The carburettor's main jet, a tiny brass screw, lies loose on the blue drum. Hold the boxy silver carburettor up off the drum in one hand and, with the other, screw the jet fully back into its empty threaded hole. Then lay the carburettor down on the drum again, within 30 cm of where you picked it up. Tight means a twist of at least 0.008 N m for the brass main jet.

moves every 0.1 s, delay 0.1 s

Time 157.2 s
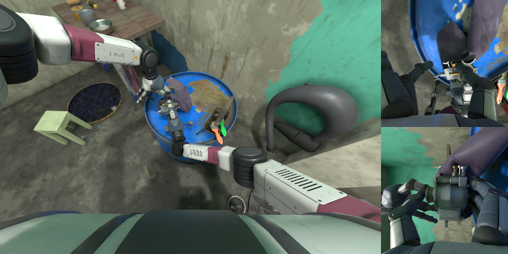C562 R468642354472485595496599515079t500451645i523549646m500549646r477548646e539602269 L455632361499600503600501502045t500532645i523397629m500469646r477400632e415533303

L500501505500520501500
L501501505500520501500
L502501505500519501500
L502501505500519501500
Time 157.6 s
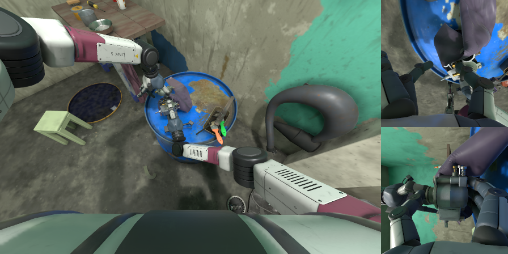C562 R468642354472485595496599515079t500451645i523549646m500549646r477548646e539602269 L455631363499600503596502473044t500532645i523397629m500469646r477400632e416535303

L502501505500520502500
L503501505500520502500
L503502505500519501500t500502500
L503501504500519501500
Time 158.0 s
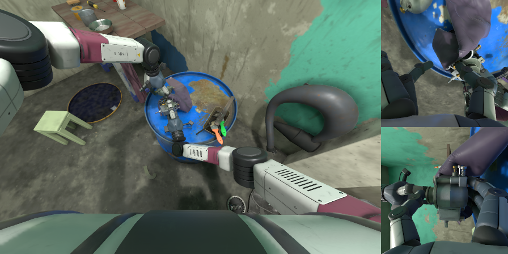C562 R468642354472485595496599515079t500451645i523549646m500549646r477548646e539602269 L456631365498600503585503447045t500532645i523397629m500469646r477400632e418537304

L504501504500519501500
L504501504500520501500
L504501503500520501500
L505501503500519501500
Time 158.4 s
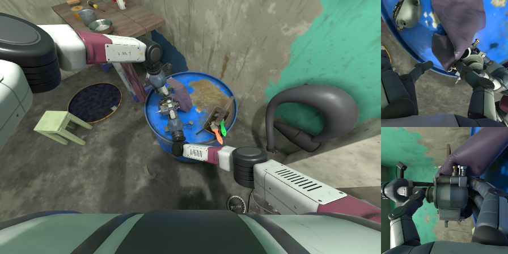C562 R468642354472485595496599515079t500451645i523549646m500549646r477548646e539602269 L457631367499600503566503425045t500532645i523397629m500469646r477400632e420539304

L505501503500519501500t500501501
L505502503500520501500
L505501502500520501500
L506501502500519501500
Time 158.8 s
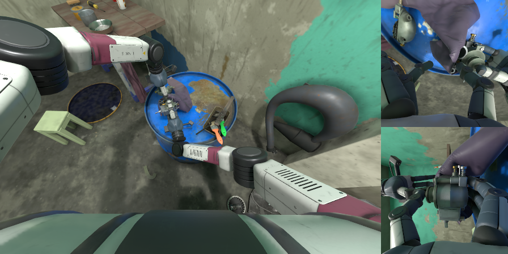C562 R468643354472485595496599515079t500451645i523549646m500549646r477548646e539602269 L459631368499600503543503410045t500533645i523397629m500469646r477400632e423541304

L506501502501519501500
L506502501501520501500
L505501500500520501500
L505501500500519501500t500501500
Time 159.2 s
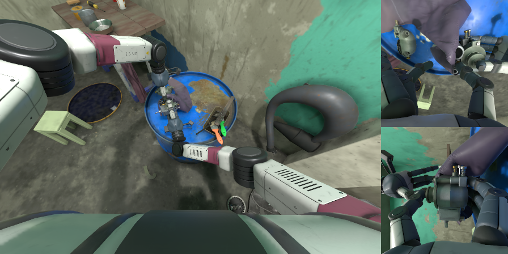C562 R468643354472485595496599515079t500451645i523549646m500549646r477548646e539602269 L462631369498600503515503401045t500532645i523397629m500469646r477400632e425542304

L506501500500519501500
L506502500500520500500
L506502499500520500500
L505501499500519501500
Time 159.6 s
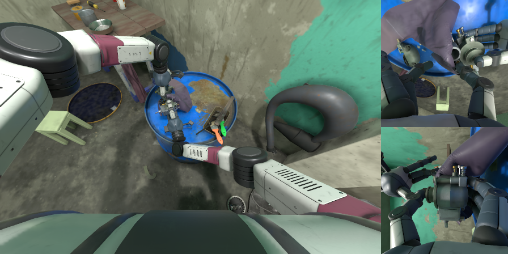C562 R468642354472485595496599515079t500451645i523549646m500549646r477548646e539602269 L464631369499600503486503401045t500533645i523397629m500469646r477400632e426543304

L506501498501519501500
L505501499501517500500
Lt500500499
L501502500500503500500t500499500
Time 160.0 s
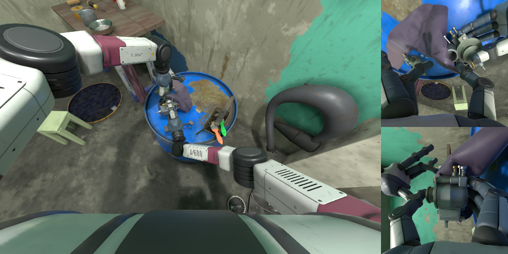C562 R468642354472485595496599515079t500451645i523549646m500549646r477548646e539602269 L466631368498600503462503407046t500533645i523397629m500469646r477400632e427543305

Lt500499500
L500501500
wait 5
L500498500
L499497500
